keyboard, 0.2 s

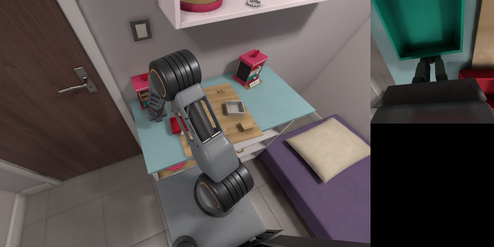R -155 699 508, -13 94 32, 93 0 37, 14. Base. Camera 1536, 0 83 55, 100 0 0

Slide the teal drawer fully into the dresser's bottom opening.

> a3 f3 w8 x4
